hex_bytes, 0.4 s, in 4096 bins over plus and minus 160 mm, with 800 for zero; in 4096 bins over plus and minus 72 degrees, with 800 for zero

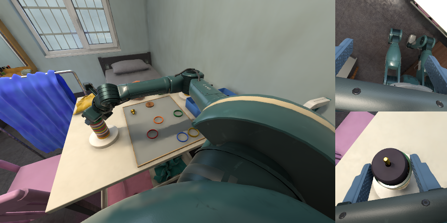R -324 343 358, -66 71 25, 35 -1 94, 57. L -391 145 -48, 0 100 0, 65 0 76, 110. Base. Head -50 41. Camera 488, 0 65 76, 100 0 0

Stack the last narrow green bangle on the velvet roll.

7FC8017FF800800800649800800800800800800000800800800800800
